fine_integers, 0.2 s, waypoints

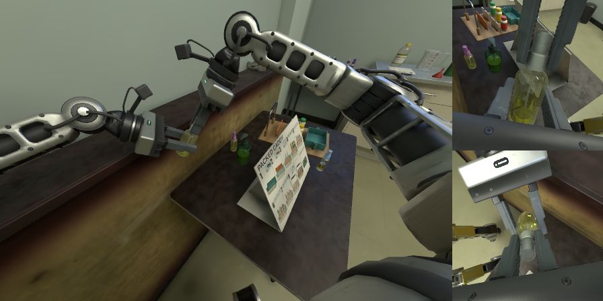R 450 -60 323, 5 52 -85, 99 -11 -1, 21. L 452 -39 275, 0 -85 -52, -100 2 -4, 38. Base. Head -19 41. Camera 120 -27 526, 71 -25 -66, -33 -95 0
44998,-6032,32307,-20186,-18106,-5593,2083,45237,-3914,27503,15716,-16446,9216,3767,0,0,0,-3323,7205

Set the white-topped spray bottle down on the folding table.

44994,-6060,32265,-20278,-17986,-5531,0,45317,-3945,27500,15762,-16426,9357,7467,-10,2,2,-3320,7204
